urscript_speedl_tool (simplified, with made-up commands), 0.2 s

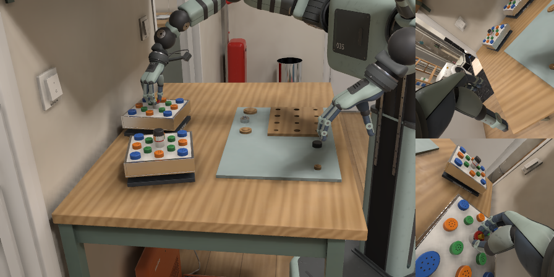R -192 465 1382, 1 100 0, -52 1 -86, 18, tips 14 23 105, 20 54 105, 5 53 105, -8 36 47. L 263 380 859, -1 100 0, 100 1 -4, 81, tips 13 10 103, 18 -89 104, 3 -89 105, -11 -90 102. Base. Camera 563, -2 40 91, 100 5 0

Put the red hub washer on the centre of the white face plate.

right: speedl(in_tool([0.000, 0.000, 0.007, 0.00, 0.00, 0.00]), a=5)
right: rq_move(245)
right: set_thumb([-0.003, -0.011, 0.005])
right: set_index([0.000, 0.006, 0.003])
right: set_middle([0.000, 0.000, 0.000])
right: set_ring([0.000, 0.000, 0.000])
left: speedl(in_tool([0.000, 0.000, 0.000, 0.00, 0.00, 0.00]), a=5)
left: rq_move(0)
left: set_thumb([0.000, 0.000, 0.000])
left: set_index([0.000, 0.000, 0.000])
left: set_middle([0.000, 0.000, 0.000])
left: set_ring([0.000, 0.000, 0.000])
set_base([0.000, 0.000, 0.00])
